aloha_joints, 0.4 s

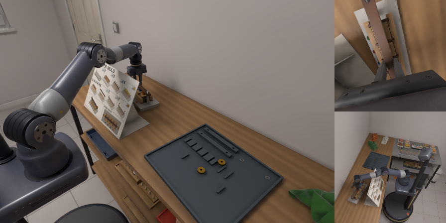R joints -25 72 24 0 84 126, 667 286 101, 0 0 -100, 98 -19 0, 21. Torso joints 575. Base. Camera 70 -660 649, 55 61 -57, 74 -67 0
[-0.440, 1.261, 0.411, -0.003, 1.466, 2.203, 0.19, 0.575, 0.000, 0.000, 0.000]

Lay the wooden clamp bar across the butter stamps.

[-0.440, 1.266, 0.403, -0.004, 1.470, 2.203, 0.33, 0.575, 0.000, 0.000, 0.000]
